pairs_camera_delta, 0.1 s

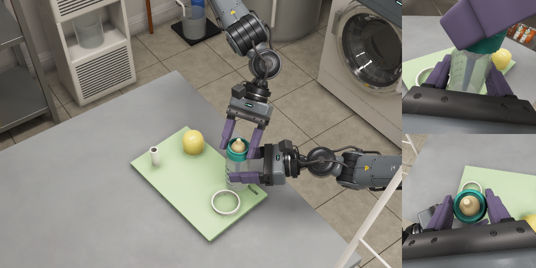R 86 35 1215, -30 95 11, -89 -32 32, 58. L 85 79 1274, -97 5 22, 11 -74 66, 62. Camera 1891, -3 -66 -75

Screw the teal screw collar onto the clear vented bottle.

R: position x=+0 y=+2 z=+2 rotation rx=+0.5 ry=-0.1 rz=+0.0 grip=+10 | L: position x=+0 y=+0 z=+0 rotation rx=+0.3 ry=+0.0 rz=+0.0 grip=-10
